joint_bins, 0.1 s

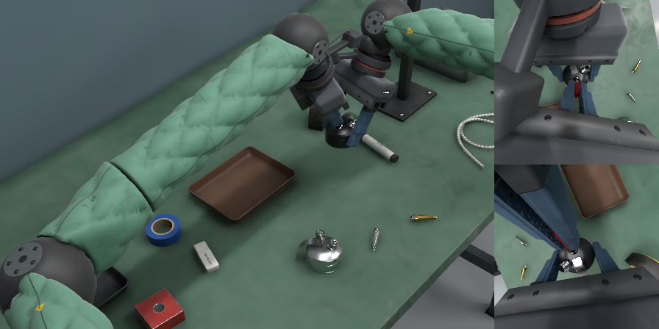R joints 96 21 -101 61 -55 79 100, 969 -34 101, -19 40 -90, 90 44 0, 59. L joints 83 24 -73 81 80 -78 156, 953 -14 149, 25 -34 -91, -96 -23 -18, 10. Torso joints 591. Camera 41 231 863, 75 -7 -66, -14 -99 -6

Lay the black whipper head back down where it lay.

128 128 128 128 128 128 128 123 128 128 128 128 128 128 128 47 128
